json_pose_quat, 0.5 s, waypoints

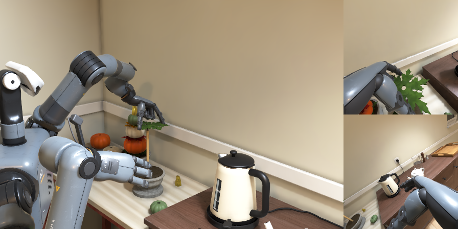R 360 -201 403, 12 84 -53, 97 -20 -10, 96, tips 17 -13 122, 29 106 123, 6 107 125, -18 107 121. L 476 437 300, 21 -36 -91, -85 -52 1, 66, tips 18 11 123, 28 -99 125, 6 -45 64, -14 -43 56. Base. Camera 356 -1151 833, 12 95 -29, 99 -12 1
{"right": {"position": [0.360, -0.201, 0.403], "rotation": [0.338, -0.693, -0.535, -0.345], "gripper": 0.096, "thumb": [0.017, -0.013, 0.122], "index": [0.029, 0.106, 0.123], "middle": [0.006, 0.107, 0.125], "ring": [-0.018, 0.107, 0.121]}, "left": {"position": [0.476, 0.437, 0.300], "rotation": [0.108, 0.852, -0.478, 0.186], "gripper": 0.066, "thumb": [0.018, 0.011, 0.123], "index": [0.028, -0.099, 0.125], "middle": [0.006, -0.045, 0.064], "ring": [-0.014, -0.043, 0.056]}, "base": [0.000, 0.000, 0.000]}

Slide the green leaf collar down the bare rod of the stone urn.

{"right": {"position": [0.360, -0.201, 0.402]}, "left": {"position": [0.472, 0.439, 0.292], "rotation": [0.109, 0.851, -0.479, 0.187], "gripper": 0.051, "thumb": [0.018, 0.000, 0.126], "index": [0.027, -0.090, 0.127], "middle": [0.006, -0.045, 0.063], "ring": [-0.013, -0.043, 0.056]}, "base": [0.000, 0.000, 0.001]}
